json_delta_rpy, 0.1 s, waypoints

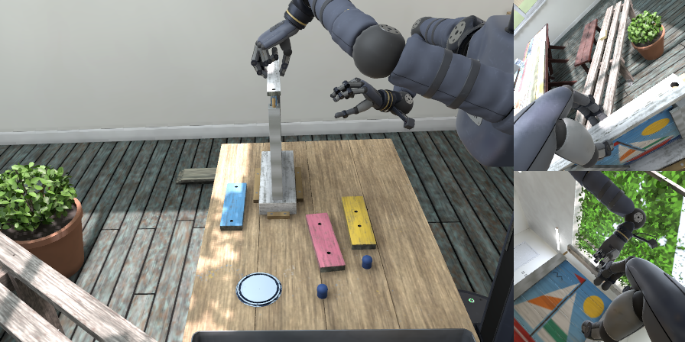R 414 -192 227, 93 28 -26, 16 32 93, 54, tips 15 12 124, 24 81 125, 7 82 125, -10 40 66, -22 39 59. L 588 -131 354, 0 0 -100, -100 -3 0, 26, tips 15 -26 124, 23 -67 125, 6 -67 125, -10 -42 56, -22 -42 51. Base. Camera 524 1024 779, 9 -84 -53, -100 -7 -5

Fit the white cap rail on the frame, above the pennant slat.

{"right": {"position": {"x": 0.0, "y": 0.4, "z": 0.0}, "grip": 0.49, "thumb": {"thumb_x": 0.0, "thumb_y": 4.0, "thumb_z": 0.0}, "index": {"index_x": 0.0, "index_y": -5.0, "index_z": 0.0}, "middle": {"middle_x": 0.0, "middle_y": -5.0, "middle_z": 0.0}, "ring": {"ring_x": -0.1, "ring_y": 0.2, "ring_z": -0.6}, "little": {"little_x": 0.5, "little_y": 0.3, "little_z": 0.1}}, "left": {"position": {"x": -1.3, "y": -0.4, "z": -6.2}, "rotation": {"roll": 0.2, "pitch": 0.2, "yaw": 0.2}, "grip": 0.12, "thumb": {"thumb_x": 2.9, "thumb_y": -27.0, "thumb_z": -9.5}, "index": {"index_x": -1.6, "index_y": 14.2, "index_z": -4.1}, "middle": {"middle_x": -0.4, "middle_y": 13.0, "middle_z": -5.0}, "ring": {"ring_x": 0.4, "ring_y": 1.2, "ring_z": 1.3}, "little": {"little_x": 0.4, "little_y": 0.0, "little_z": -0.1}}, "base": {"forward": 0.1, "left": 0.0, "turn_left": 0.0}}
